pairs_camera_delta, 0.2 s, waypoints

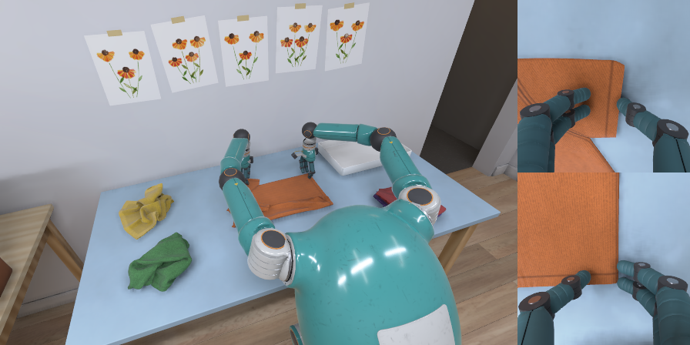R 238 2 1334, 6 80 60, -30 -56 77, 32, tips 0 -25 146, 12 24 147, -12 24 146. L -59 31 1331, 6 79 61, 22 -60 77, 32, tips 0 25 146, 12 -24 147, -12 -24 147. Base. Camera 843, -6 -80 -60

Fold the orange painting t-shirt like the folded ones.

R: position x=+0 y=+3 z=+2 grip=+1 thumb thumb_x=+0 thumb_y=+0 thumb_z=+0 index index_x=+0 index_y=+0 index_z=+0 middle middle_x=+0 middle_y=+0 middle_z=+0 | L: position x=+0 y=+2 z=+2 grip=-1 thumb thumb_x=+0 thumb_y=-1 thumb_z=+0 index index_x=+0 index_y=+0 index_z=+0 middle middle_x=+0 middle_y=+0 middle_z=+0
